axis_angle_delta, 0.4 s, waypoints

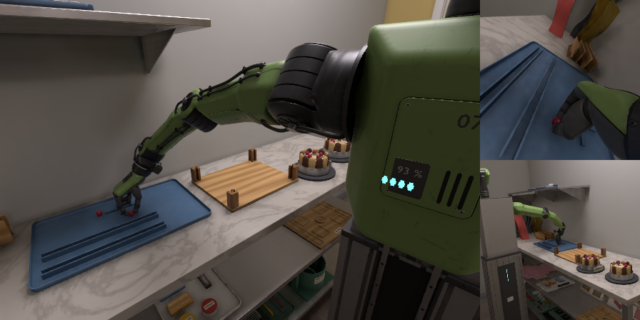R 165 -751 843, 0 0 -100, 95 -31 0, 4, tips 15 34 124, 15 62 125, 7 44 69, -10 41 61. Base. Camera 411 15 1323, -66 -64 -39, -69 73 -3

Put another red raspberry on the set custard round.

position: 0.0 -0.1 2.7; rotation: 0.80 -0.31 0.52 0.1; gripper: 0.0; thumb: 0.0 0.8 -0.2; index: 0.1 -0.7 -0.2; middle: 0.0 0.0 -0.3; ring: 0.0 0.1 -0.2
base: 0.0 0.0 0.0
